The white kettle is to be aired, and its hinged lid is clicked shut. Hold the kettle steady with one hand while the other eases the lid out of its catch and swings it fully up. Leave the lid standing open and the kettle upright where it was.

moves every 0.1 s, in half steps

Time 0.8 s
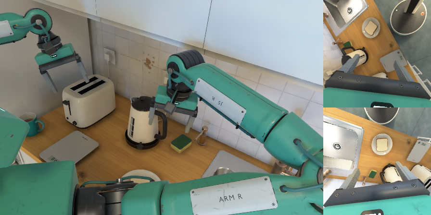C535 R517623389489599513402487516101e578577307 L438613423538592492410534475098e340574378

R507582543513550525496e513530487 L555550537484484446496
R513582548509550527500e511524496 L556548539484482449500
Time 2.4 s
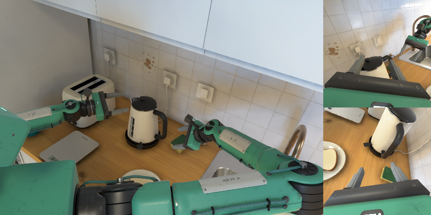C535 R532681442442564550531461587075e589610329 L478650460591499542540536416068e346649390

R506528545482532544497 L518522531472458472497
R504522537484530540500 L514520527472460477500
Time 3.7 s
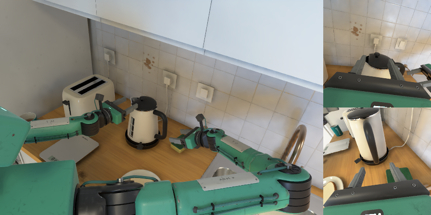C535 R532687453433547558566500575069e589621338 L481656469565500576576500435062e359651392

hold
L498498497
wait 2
R495496496 L497494495
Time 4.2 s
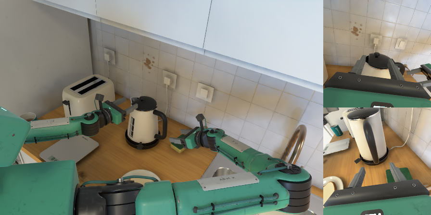C535 R532687453433547558566500575069e589621338 L481656469565500576576500435062e359651392

R494496494
R497496495
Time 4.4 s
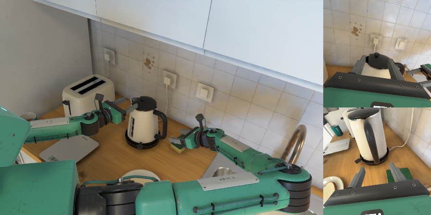C535 R532687453433547558566500575069e589621338 L481656468565500576576500435062e359650392

hold
hold
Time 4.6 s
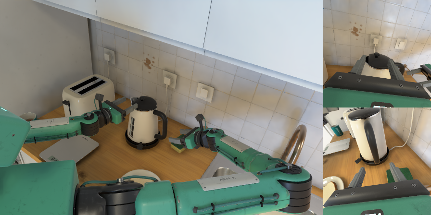C535 R532687452433547558566500575069e589621338 L481656468565500576576500435062e359650392

R486504508500500500495 L505500504500498500496
R470512520502500499485 L513500513500498500489
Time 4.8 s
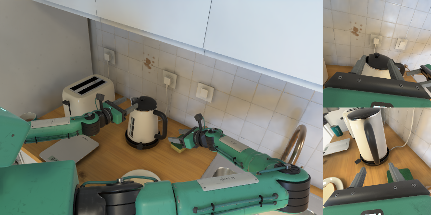C535 R530688454433547558566500575055e589622339 L482656469564500577577500436052e360651392

R456524531 L524502525
R446530539500500500495 L531504533502500499494
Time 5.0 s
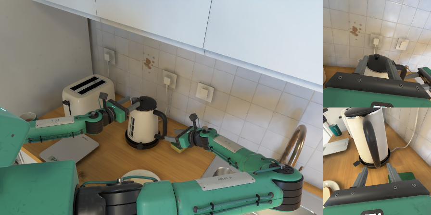C535 R526690457433547558566500575054e588626343 L484656472564500577577500436051e364651392

R451528539 L531506537
R461522528 L529504534500498500497
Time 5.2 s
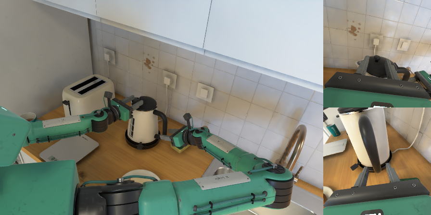C535 R520695462433547558566500576049e586632347 L489658477564500577577500436042e370652392

R473514516 L525500527
R481508511500500500497 L518498519
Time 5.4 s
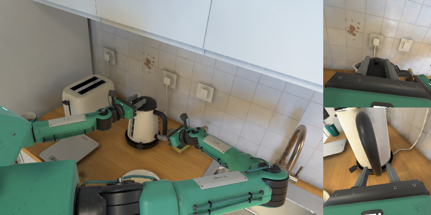C535 R517696464433547558566500575046e585635350 L492658480564500577577500436042e375652392

R490504506 L511500514
R492502502500500500460 L508500509
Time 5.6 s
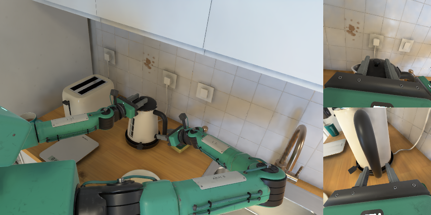C535 R516697465433547558566500576036e584636351 L493658482564500577577500436042e378652391

R496498500502500499460 L503498505
R496496498502500499475
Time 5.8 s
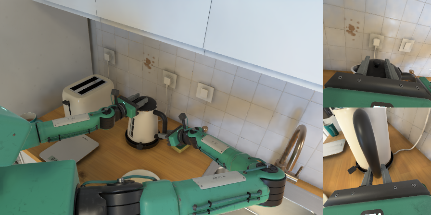C535 R516697465433547558566500576022e584636352 L494659483564500577577500436042e380652391

R498496497
L498496497
L498496497500500500460
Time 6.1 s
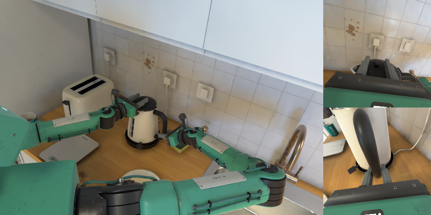C535 R516697465433547558566500575023e584636352 L494659483564500577577500436042e380652391

L498496497500500500460
L498498497500500500460
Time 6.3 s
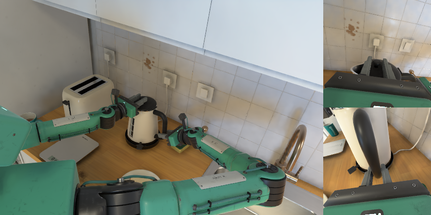C535 R516697465433547558566500575023e584636352 L494658483564500577577500436023e380652391

hold
hold
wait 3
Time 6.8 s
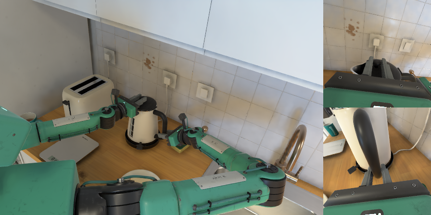C535 R516697465433547558566500575023e584636352 L494658483564500577577500436023e380652391

R500500496 L495492499
R503504493 L491488501
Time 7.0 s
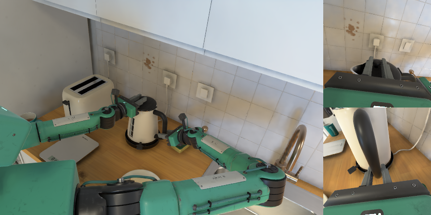C535 R516697465433547558566500575023e584636352 L494658483564501577577500436023e380651391

R507508491 L489484502
R508510490 L486478504
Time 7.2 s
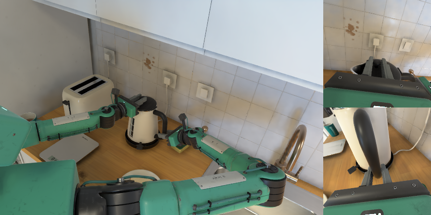C535 R516697465433546558566499576023e584636351 L494658483564501577577500436023e380650392

R512514488 L482474506
R513518487 L480472510
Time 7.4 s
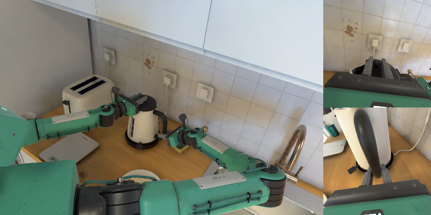C535 R516697465433545558565499576023e584637351 L495657482566501576576500434023e379649392

L477482512
hold
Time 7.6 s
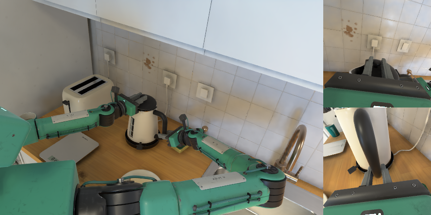C535 R516697465433545558565499576023e584637351 L495656482566501575575500434023e379648392

hold
R509512492 L485480506510492508500
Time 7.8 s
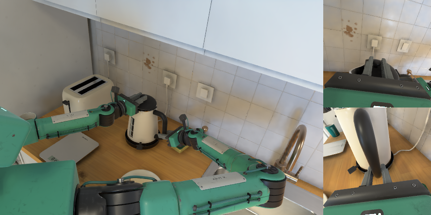C535 R516697465433545558565499576023e584637351 L495656482566501575575500434023e379648392

R506506494 L497472499518492519500
R502502496 L506470494523494526500
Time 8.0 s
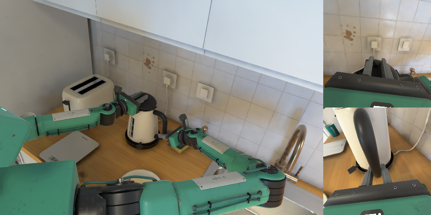C535 R516697465433546558565499576023e584637351 L496654482564502576576513436023e379645393

R501500497 L511472491522496529500
R498498497 L514474489523498531500
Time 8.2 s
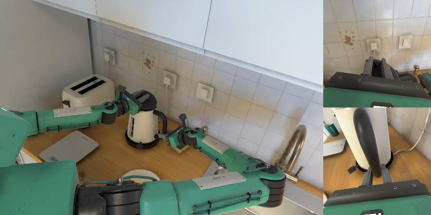C535 R517697465433546558565499576023e584637352 L497652481564503577575523438023e380638394

R498496497 L517476485523498531500
L517480485523500531500
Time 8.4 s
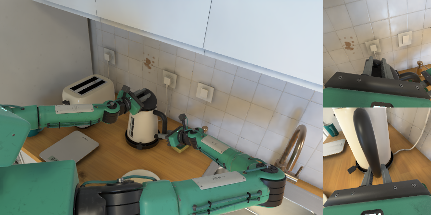C535 R516697465433546558566500575023e584637351 L499650480563504578570541441023e382632394

L517482485523500531500
L517484485523500531500
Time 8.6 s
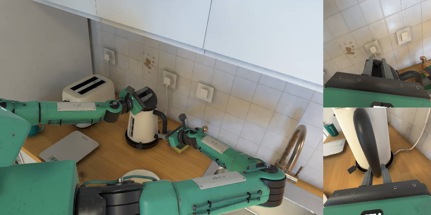C535 R516697465433547558566500575023e584637351 L501648478562505578564554445023e384626394

L517486485524502532500
R496496498 L517486485523502531500
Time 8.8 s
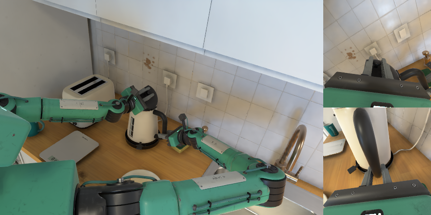C535 R516697465433547558566500575023e584637352 L503647477562506578557566450023e387621394

L515488486523502531500
R499496498 L517490485523502531500e530476492
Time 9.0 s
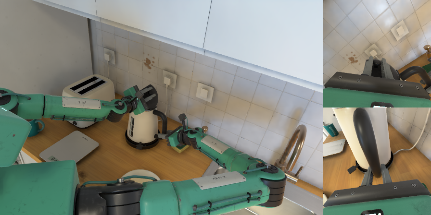C535 R516697465434547558566500575023e584637352 L505646476562506578548576456023e390616393

L515492486523502531500e522494494
L515494486523502531500e519506496
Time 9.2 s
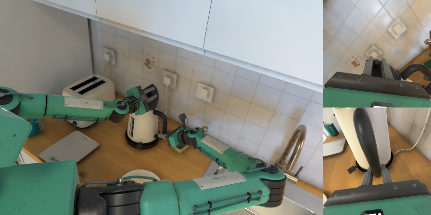C535 R516697465433547558566500575023e584637352 L507646474562507579538584463023e392614392

L515494486523502531500e522498494
L515496486521504532500e517510497
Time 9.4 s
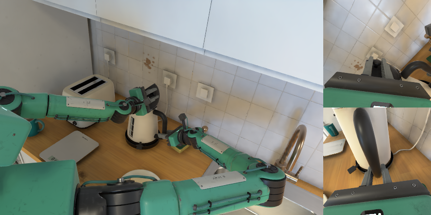C535 R516697465433547558566500575023e584637352 L508645473561507579531590468023e393613392

L515498486521504532500e512526500
L512498488518502526500e504536500
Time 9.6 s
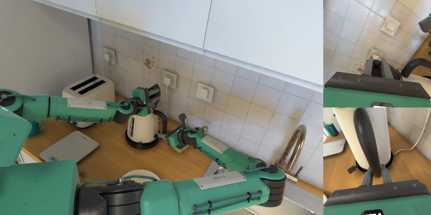C535 R516697465433547558566500575023e584637352 L511645472561508578517596476023e394616392

L510498489516502523500e507536500
L507500491513502518500e504536500
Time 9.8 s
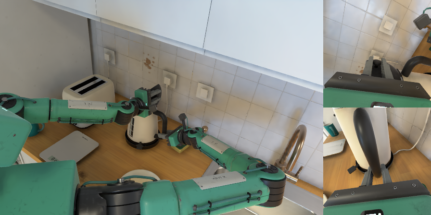C535 R516697465433547558566500575023e584637352 L512646471561509579509598482023e394619392

L503498493510502513500e507528500
L501498495
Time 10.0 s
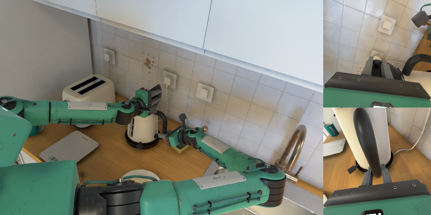C535 R516697465433546558566500575023e584637352 L512646471561509579506599484023e394622392

L501498495502502503500
hold
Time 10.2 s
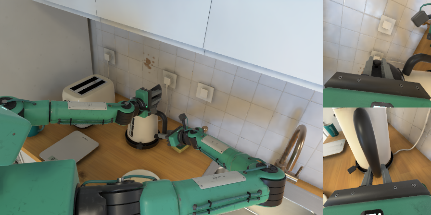C535 R516697465433546558566500575023e584636352 L512646471561509578505599484023e394622392

hold
L500498496501500502523
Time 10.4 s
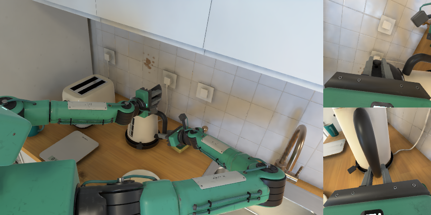C535 R516697465433546558566500575023e584637352 L512646471561509578505599485023e394622392

hold
R498496497
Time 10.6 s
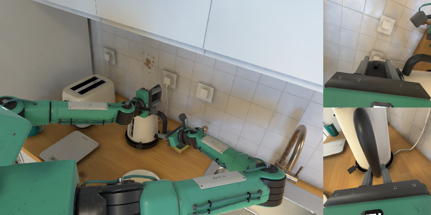C535 R516697465433547558566500575023e584636352 L513646471561509578504599485046e394622392

hold
R498496497500500500533 L497496495
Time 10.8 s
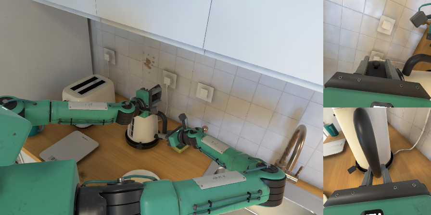C535 R516697465433547558566500575023e584636352 L513646471561509578504599485046e394622392

L492496486e497492499
R500496496 L483496475500500500504e488480503
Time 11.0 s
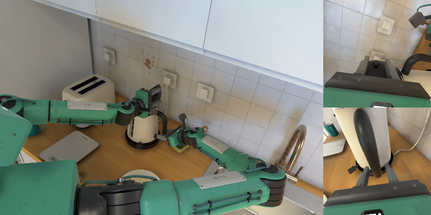C535 R516697465433546558566500575054e584636352 L512646469561509578504599485046e393621392

R506492490 L474498464e475480505
R515486482 L468498454500500500503e465484507
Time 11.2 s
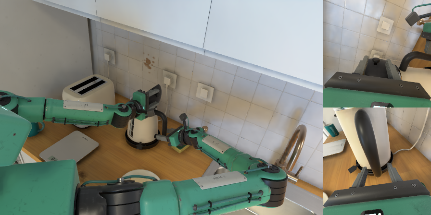C535 R518696464433546558566500575056e585636351 L509646465561510578504599485053e390618393

R524478474 L461500439e454490509
R533472466500498500503 L455496432500500500504e451488508
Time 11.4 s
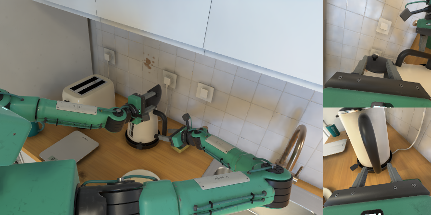C535 R521694461433547558566500575059e586633348 L505646458561510578504599485057e384617394

R544466457 L451498426e448486506
R550460451 L453500428
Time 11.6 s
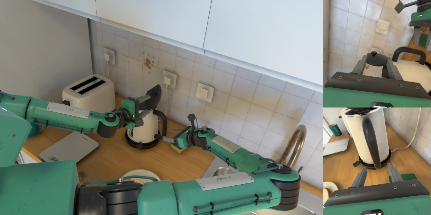C535 R526690457433547558565500576059e587628344 L499646450562510578504599485057e378615395

R548460455 L458498437
R539470463 L464498447500500500503
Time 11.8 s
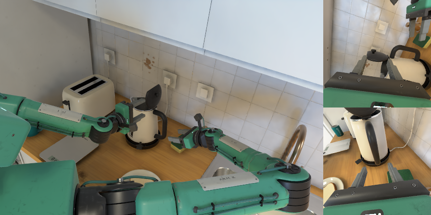C535 R531686452433547558565500576059e589621339 L495646444562510578504599485060e373613395

R528478472 L475498462
R521484481 L484500473
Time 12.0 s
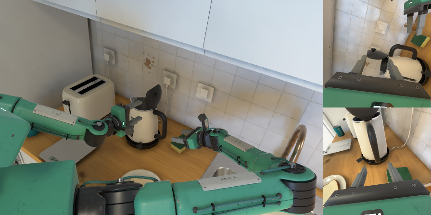C535 R534684450433547558565500576059e589618336 L493646440562510578504599485060e370613395

R510492489 L489500486
R501496495 L496498493
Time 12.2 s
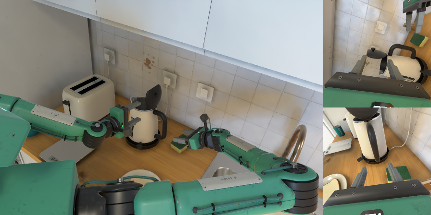C535 R535684449433547558565500576059e589616335 L492646439562510578504599484060e369612395

hold
hold
